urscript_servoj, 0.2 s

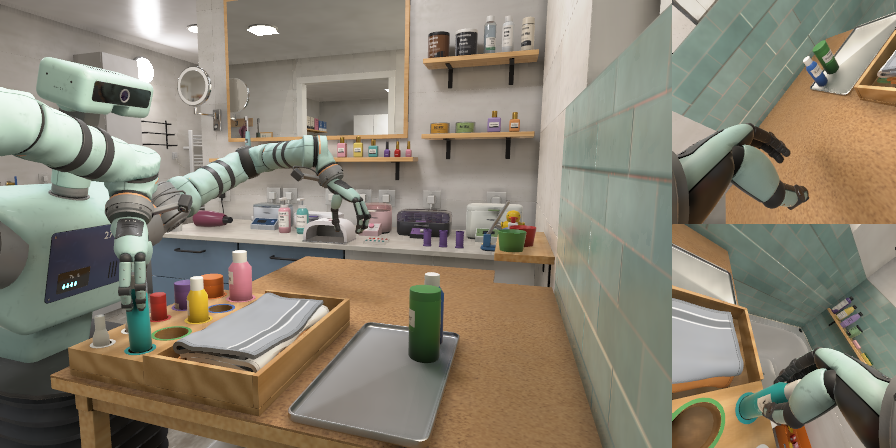R joints 135 63 -89 136 -126 133 -79, 388 -157 116, -2 1 -100, 57 -82 -3, 22, tips 13 20 105, 19 54 105, 3 55 105. L joints 142 102 -114 110 115 -69 45, 534 348 154, 0 1 -100, -98 18 0, 42, tips 13 -12 105, 18 -66 106, 4 -67 105. Torso joints 145. Base. Camera 859 -653 307, -33 93 -14, 94 33 0
servoj([2.3503, 1.0915, -1.5557, 2.3694, -2.2070, 2.3229, -1.3718]) # right
rq_move(185) # right
set_thumb([0.013, 0.020, 0.105]) # right
set_index([0.019, 0.054, 0.105]) # right
set_middle([0.003, 0.055, 0.105]) # right
servoj([2.4703, 1.7775, -1.9836, 1.9257, 2.0130, -1.2019, 0.7789]) # left
rq_move(123) # left
set_thumb([0.013, -0.012, 0.105]) # left
set_index([0.018, -0.066, 0.106]) # left
set_middle([0.004, -0.067, 0.105]) # left
set_torso([0.145])
set_base([0.000, 0.000, 0.0000])

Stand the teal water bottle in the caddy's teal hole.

servoj([2.3367, 1.0895, -1.5582, 2.3792, -2.2151, 2.3158, -1.3554]) # right
rq_move(231) # right
set_thumb([0.015, 0.037, 0.100]) # right
set_index([0.017, 0.044, 0.102]) # right
set_middle([0.004, 0.049, 0.103]) # right
set_thumb([0.012, -0.012, 0.105]) # left
